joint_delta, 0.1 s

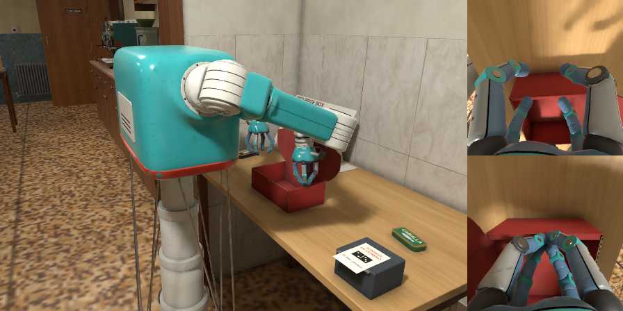R joints 66 19 -74 82 64 -91 -62, 433 -63 98, 2 -15 -99, -73 68 -12, 0, tips 0 -6 124, 8 0 124, 0 7 124, -8 0 125. L joints 46 51 -55 108 67 -85 -77, 418 229 126, 3 -9 -100, 72 69 -4, 54, tips 0 33 123, 34 0 123, 0 -34 123, -34 0 123. Torso joints 528. Base. Camera -288 -997 607, 41 85 -34, 90 -43 -1

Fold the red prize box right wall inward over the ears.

R496498497494497507497500t500507496i491500496m500493496r508500495 L501499500497501500499501t500500500i500500500m500500500r500500500 B500500500
